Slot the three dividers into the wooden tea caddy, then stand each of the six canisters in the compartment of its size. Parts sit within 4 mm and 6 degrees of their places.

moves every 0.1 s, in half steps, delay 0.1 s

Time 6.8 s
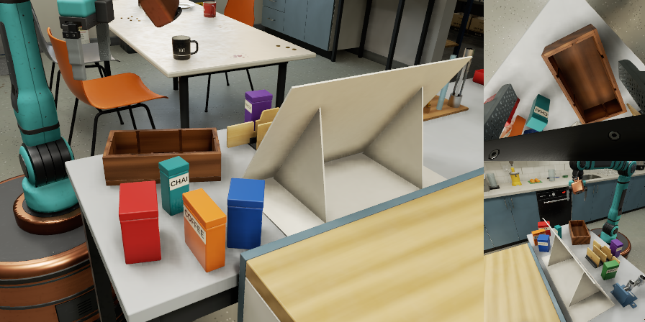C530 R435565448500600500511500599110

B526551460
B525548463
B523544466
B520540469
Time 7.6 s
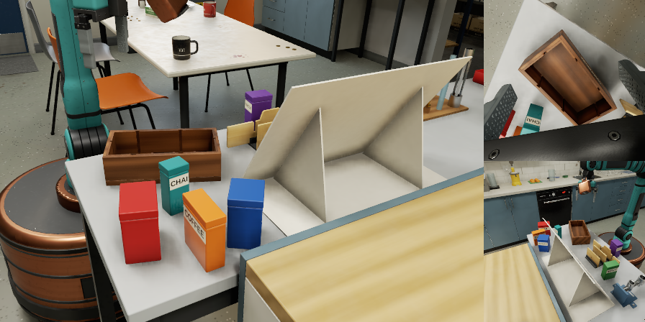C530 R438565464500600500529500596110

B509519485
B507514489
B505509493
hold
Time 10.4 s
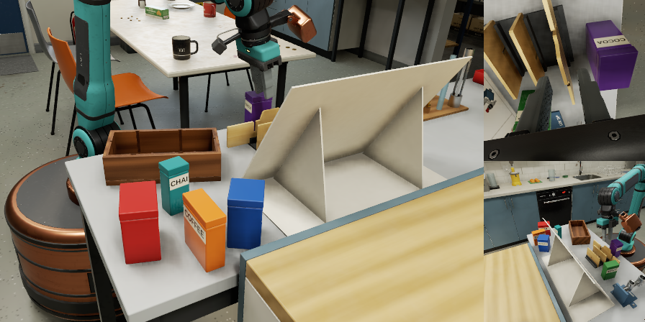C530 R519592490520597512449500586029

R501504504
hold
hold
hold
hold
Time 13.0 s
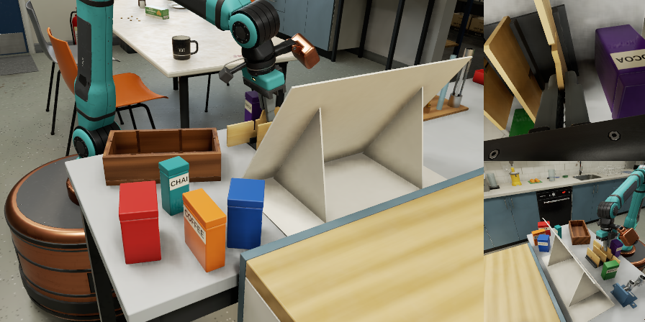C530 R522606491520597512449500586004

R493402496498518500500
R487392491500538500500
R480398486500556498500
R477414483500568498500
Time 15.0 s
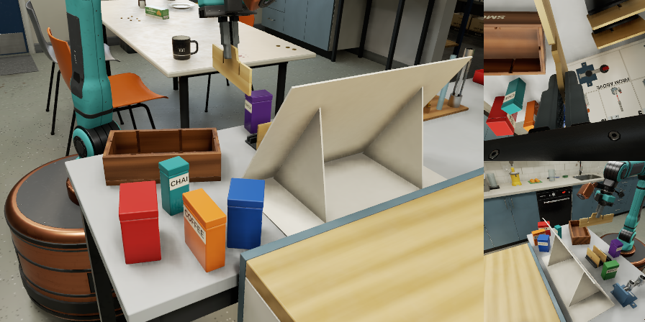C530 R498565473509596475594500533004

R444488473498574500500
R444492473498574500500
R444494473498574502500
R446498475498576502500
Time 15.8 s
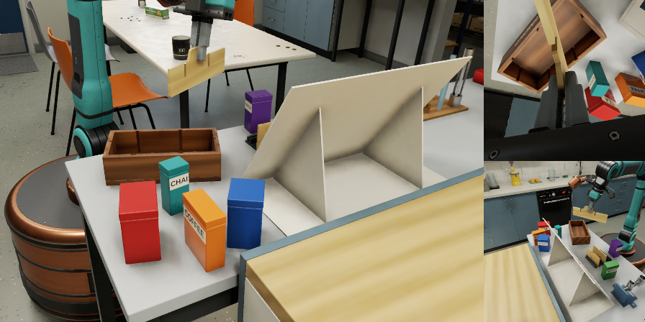C530 R481564464487596475588500452004

R449518480500574502500
R453524480500574502500
R453528480500574502500
R453536480500574502500
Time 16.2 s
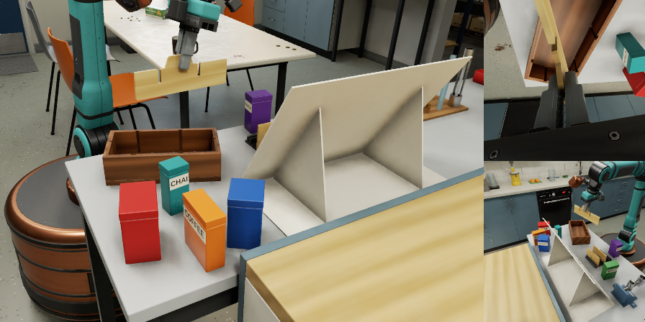C530 R473568460478596483561500421004

R453546480500572502500
R453564480500566502500
R456576483500556502500
R468574488500538502500
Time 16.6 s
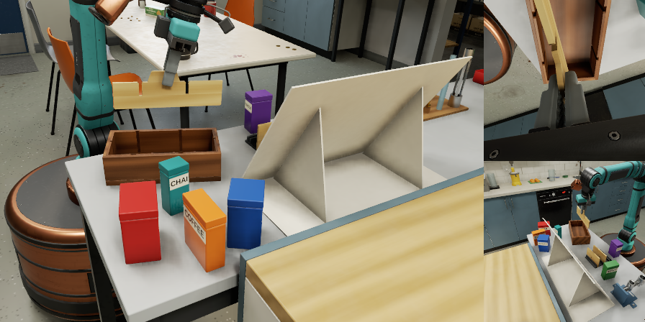C530 R466576456472596492526500404004

R479562494
R490538498
R496518501500502500500
hold
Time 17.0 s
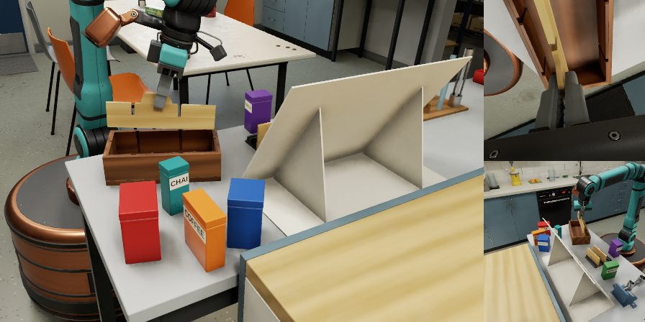C530 R462586455471596496514500401004

hold
hold
R500510502
R500520502
R499528504
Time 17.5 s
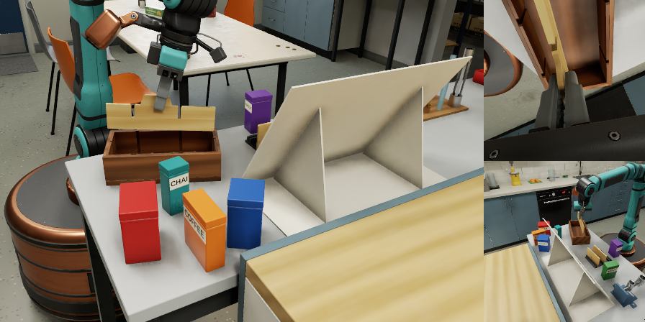C530 R462587455471596496514500401004

R499528504
R501522504
R505520503
R504520503500500498500
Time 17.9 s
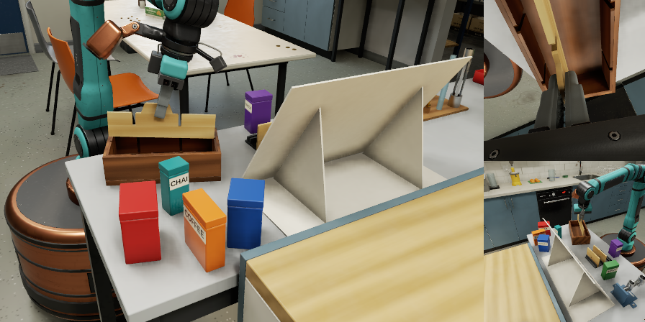C530 R463592455471596496514500401004

R502524502
R496534501500502492500
R494544501500502490500
R493550503500502490500
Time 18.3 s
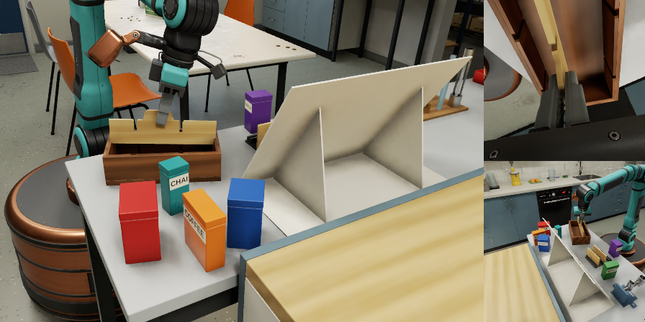C530 R463596455472596496514500401004

R495546503
R497538504
R498528502
R498518502
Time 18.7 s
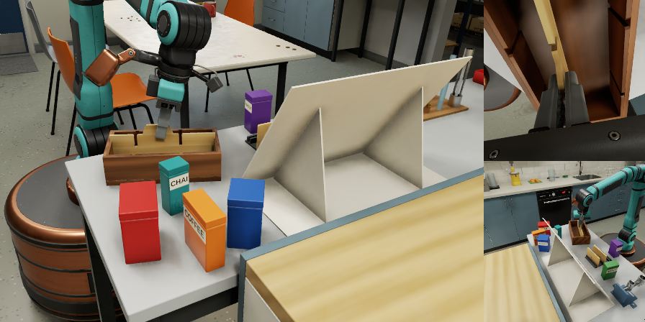C530 R462604455476597497513500401004

hold
hold
hold
R500500502500500500512
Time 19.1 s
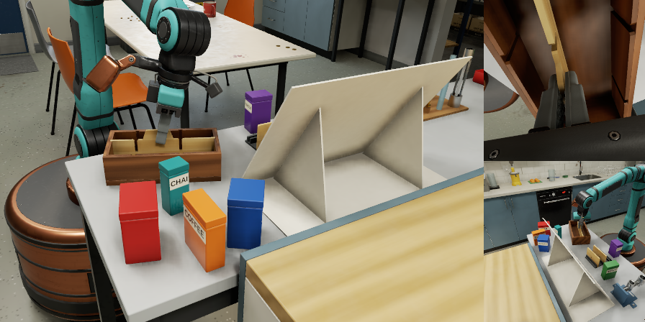C530 R462606455476597497513500401004

hold
hold
hold
R501486504
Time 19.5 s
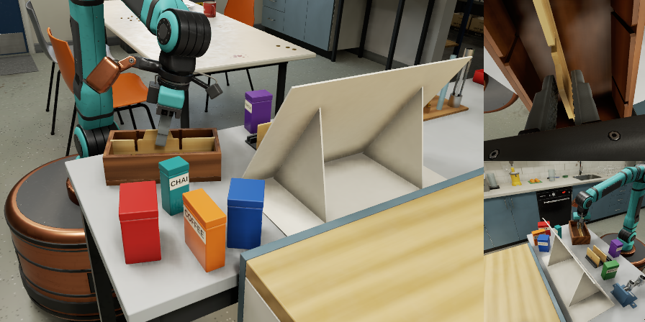C530 R462606455476597497513500401016

R505466503
R519442508
R536420511500498500500
R565422523500494500500
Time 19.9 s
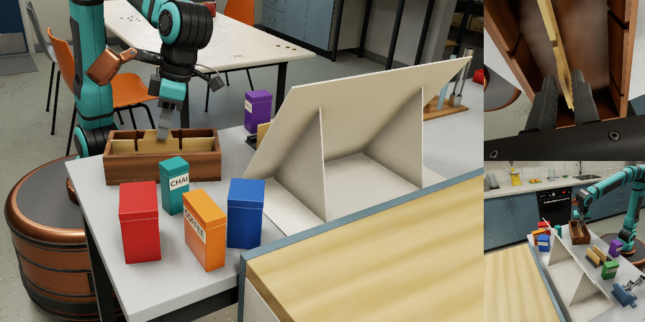C530 R464601455476597497513500401016

R595438537500486500500
R619462548500478500503
R634478555500472500500
R638488556500468500506
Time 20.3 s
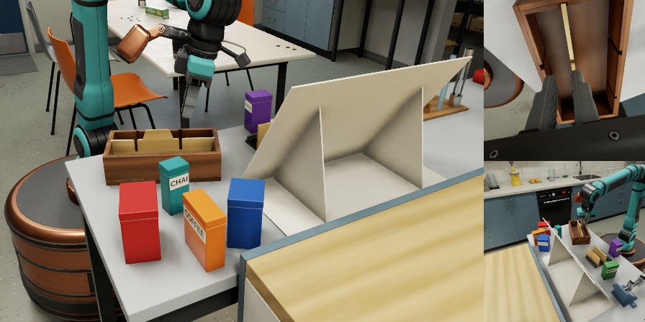C530 R479592461476597495520500402019

R639492558500468500500
R639496558500468500503
R639500558500468500500
R636504555500470500504
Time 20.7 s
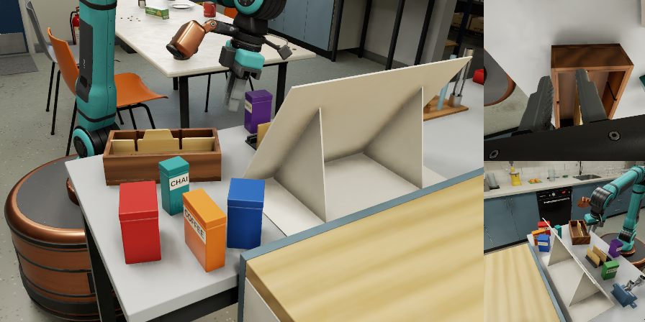C530 R501591470477597490537500407025

R628510554500474500500
R609516546500482498500
R583524535
R551524522500496498500
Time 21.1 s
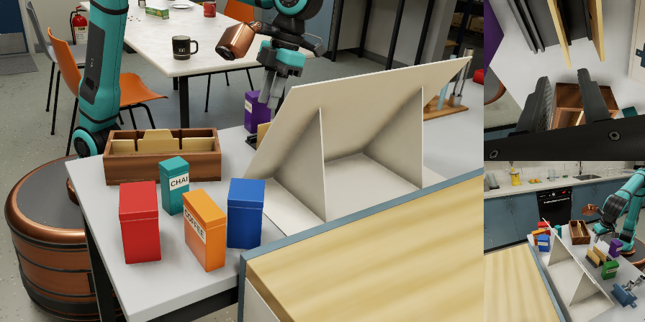C530 R521593478478597487550500413029

hold
hold
hold
R500498502
hold
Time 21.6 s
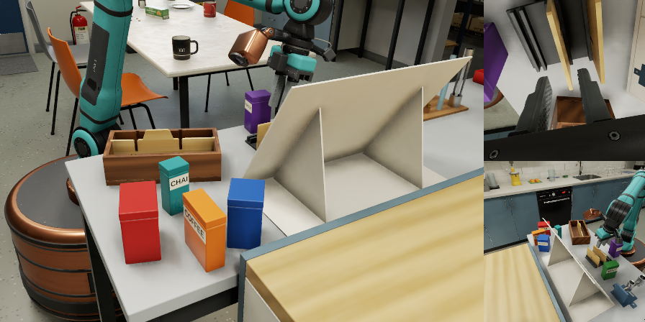C530 R525596480478597487550500414029

R500500502
R496510499
R492526498500498500500
R489544496
R487556495
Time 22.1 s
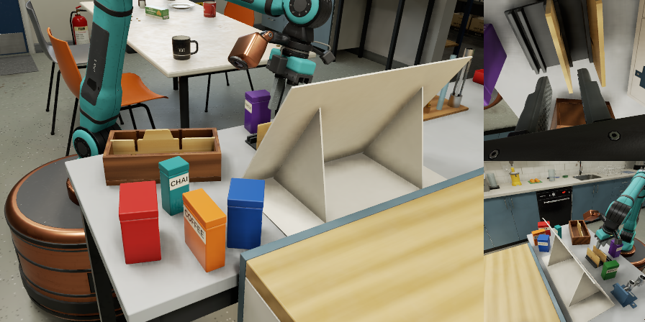C530 R525598479478597487551500414029

R487554495
R489544496
R491526496
R494512499500500500471
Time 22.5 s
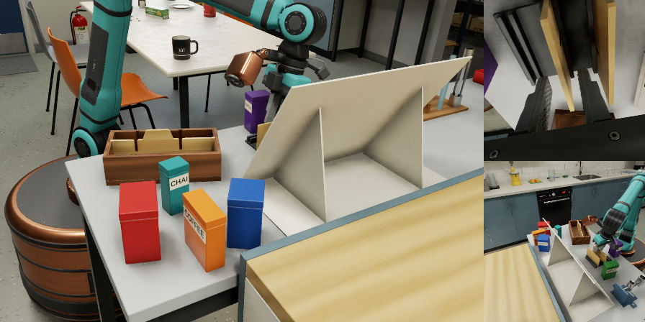C530 R523607478478597487551500414029

hold
hold
hold
hold
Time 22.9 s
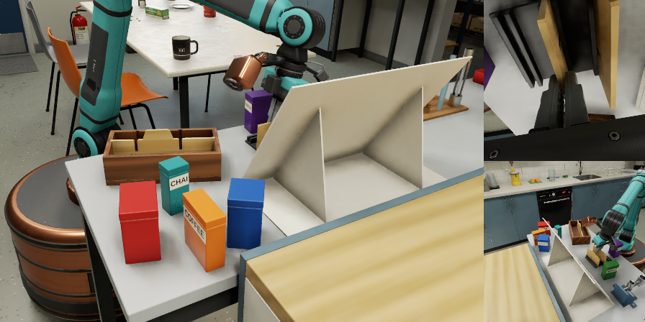C530 R523608478478597487551500414004

hold
R500494502
R500480502
R498458502
R488430498498494500500
R474408489498486500500
R452402476498468502500
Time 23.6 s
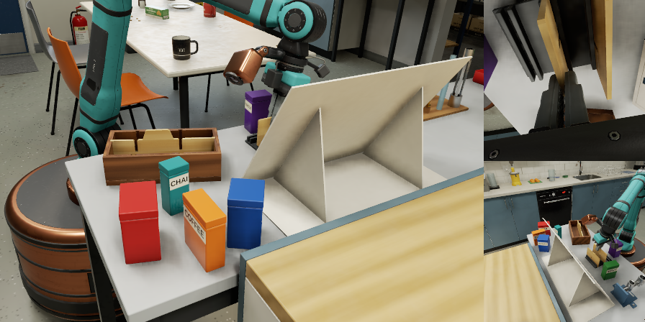C530 R523603478478597487552500414004

R430408464498450502500
R415424455497436504500
R408436451495430503500
R404446448495428503500
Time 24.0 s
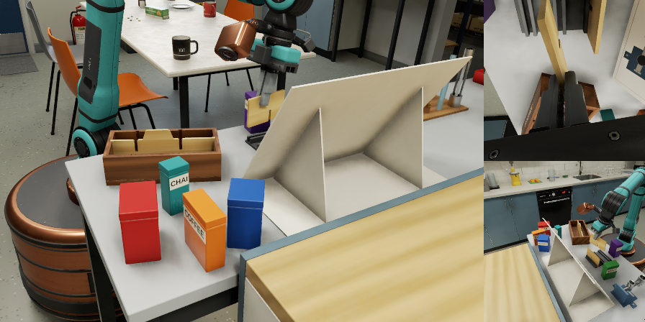C530 R514589473481597482570500428004

R402454448495428503500
R402458448495426503500
R402464448494426501500
R400468448494426501500
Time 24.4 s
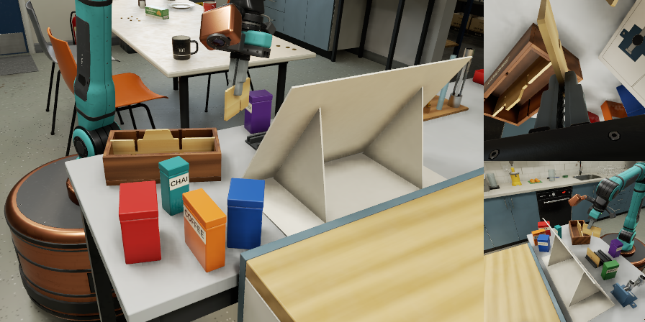C530 R499581464489596474592501461004

R398476449494428499500
R400492450494438499500
R405508455496452499500
R427526465496470499500
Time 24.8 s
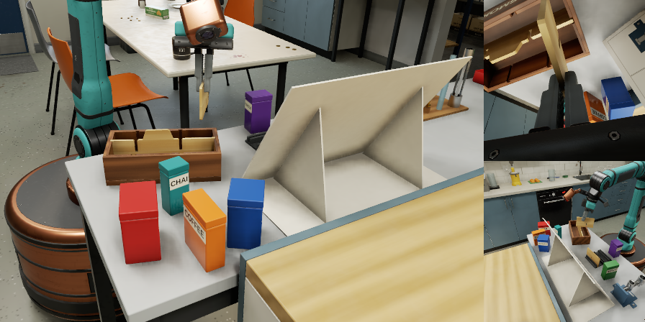C530 R483578455500595469600500500004

R453534479498484502500
R477528491
hold
hold
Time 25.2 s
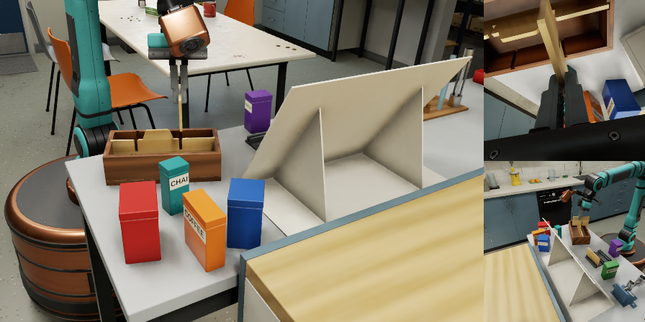C530 R474583450504595468599500513004

hold
hold
R500508502
R500522502
R500536502
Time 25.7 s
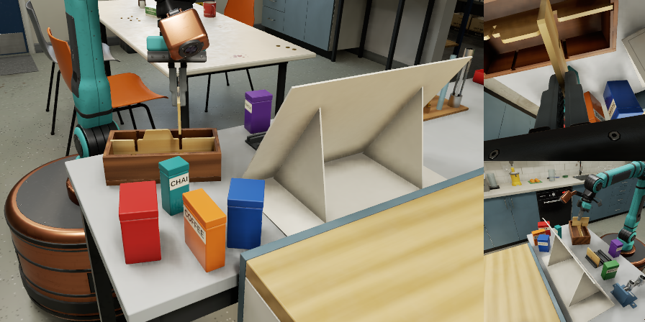C530 R474583450504595468599500513004

R500542502
R500538502
R499530504
R499522504
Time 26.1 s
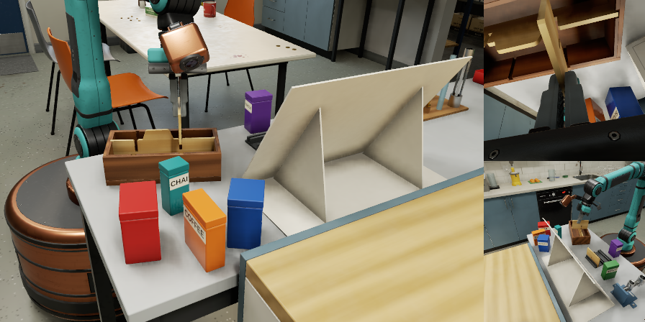C530 R474590450504595468599500513004

R499516506
R499520504504500499500
R498526502508500500500
R498532498512500500500
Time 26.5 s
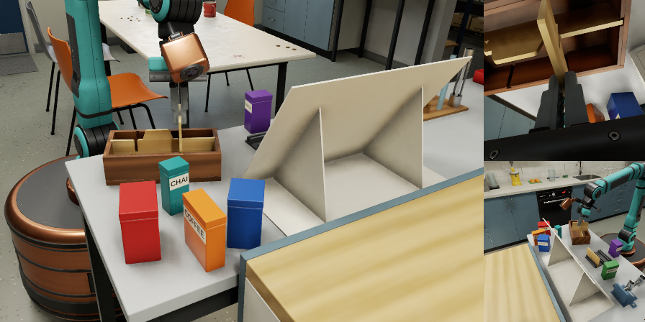C530 R474594450504595468599500513004

R498536498512500500500
R500536498
R500536500
R500532502502500500500
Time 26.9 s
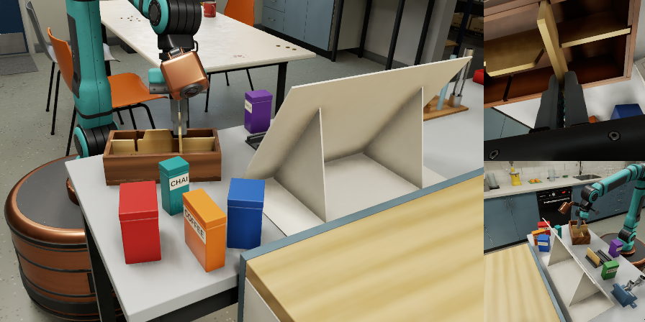C530 R474600450504597475599500513004

R499530504
R500524502
R500520502
hold
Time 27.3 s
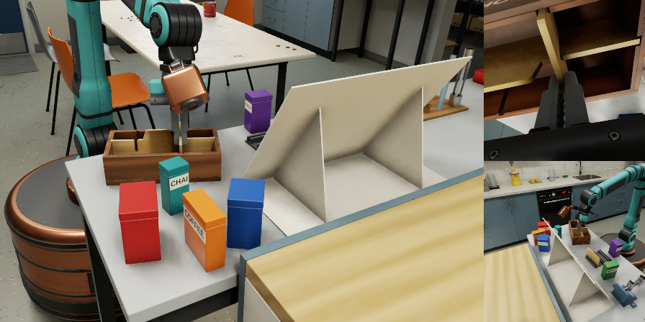C530 R474605450504597475599500513004

hold
hold
R498500502500500500512
hold
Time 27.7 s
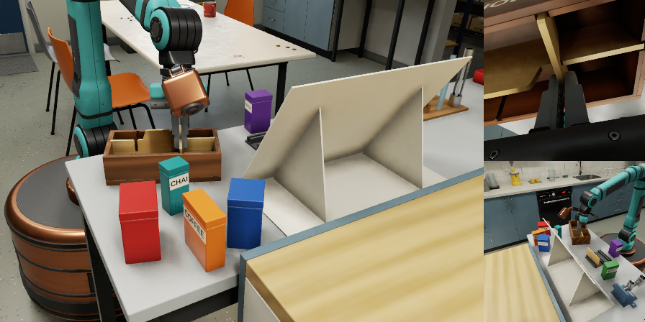C530 R474606449504597475599500513004

hold
hold
R499494504
R498478508
R502458513
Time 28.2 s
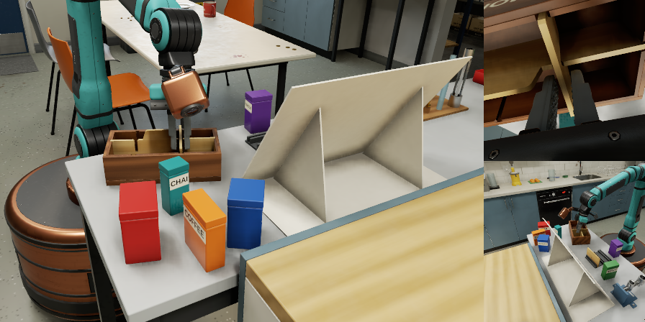C530 R474607449504597475599500513016

R512436521500494500500
R527422528498486500500
R549430530498468500500
R566446527496452497503
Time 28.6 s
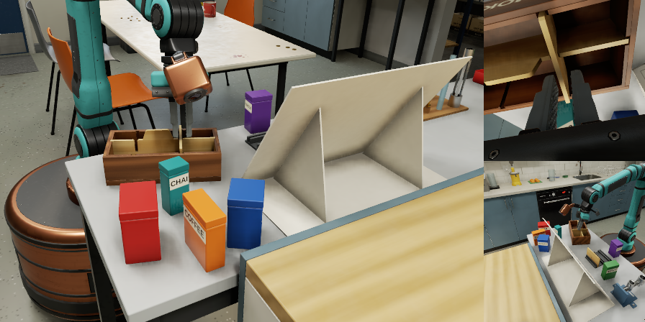C530 R475599452504597475599500516016

R571466524496438497500
R569478520496432497507
R566482519496428497500
R564484519496428497510
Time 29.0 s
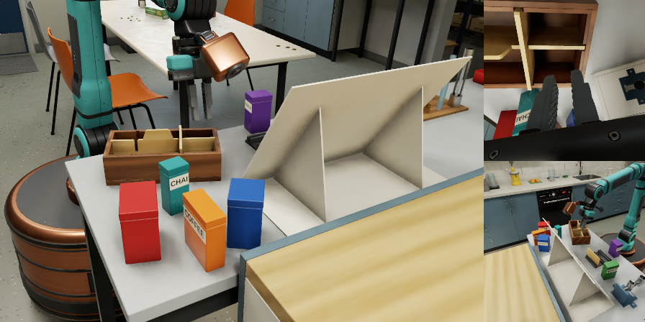C530 R486592456512596476590500544016

R564486519496428497500
R564486519496430497505
R564488519499430496500
R564488519499430496500
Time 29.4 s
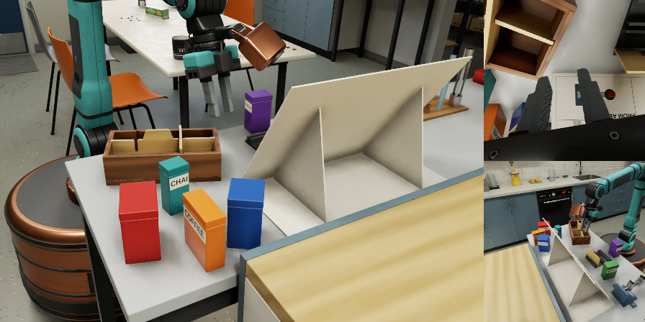C530 R496590458521596481566500575029

R561488520499430496500
R561490520499430496500
R561492520499428496500
R563494521499428494500
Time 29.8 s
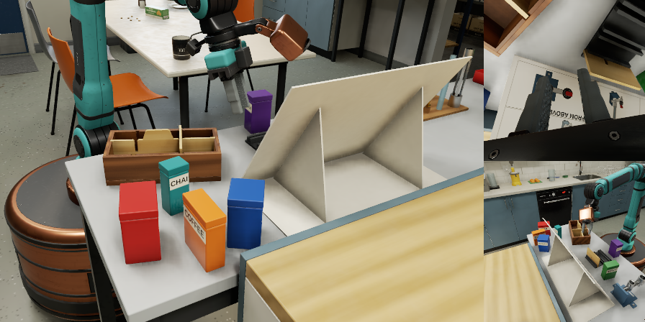C530 R506589461529595490532500595029

R561496522501428494500
R561498522501430496500
R560500524501430496500
R562504525501430496500
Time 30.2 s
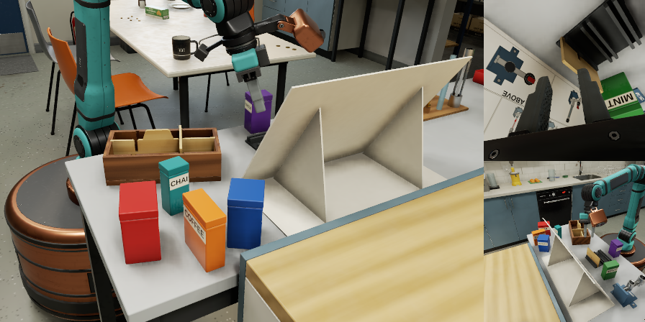C530 R516588464533594502493500600029

R566514527501436496500
R568526528503444496500
R558534524502462498500
R543538519502478498500
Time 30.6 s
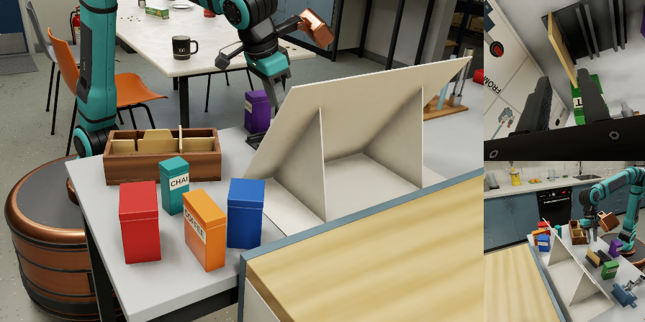C530 R526590468531594514458501591029

R524526513
hold
hold
hold
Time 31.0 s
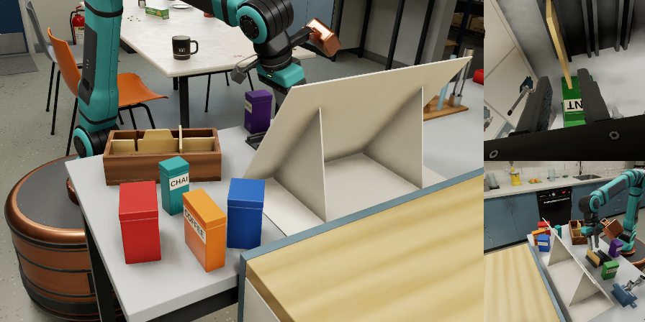C530 R532596470530594518449500586029

hold
R503510505
R509526508
R516546513
R518556514
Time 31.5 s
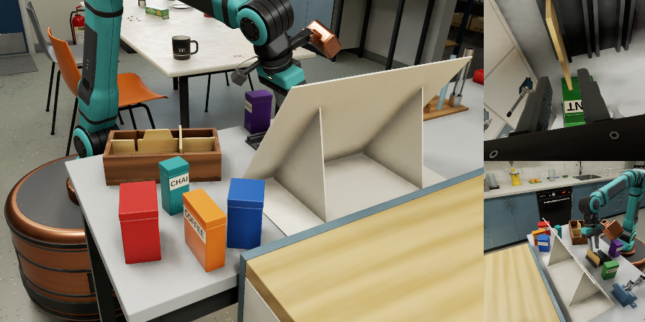C530 R533597471530594518450500586029

R518554514500498500500
R514542511
R508526510
R503512505498500500471
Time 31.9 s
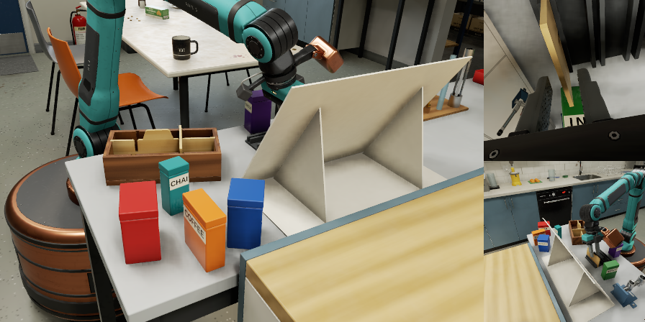C530 R536606472530594518449500586029

R499502504
hold
R500498502500500500500
hold
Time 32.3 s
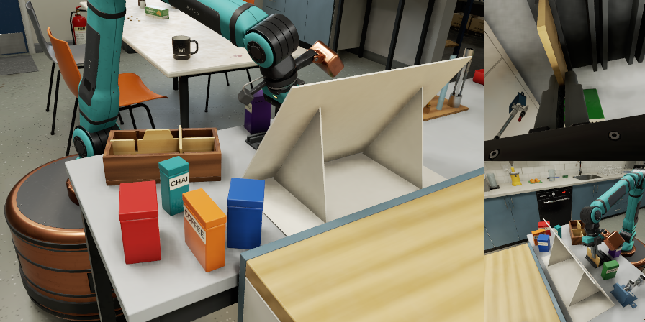C530 R536608473530594518449500586004

hold
R500494502
R500480502
R498458502
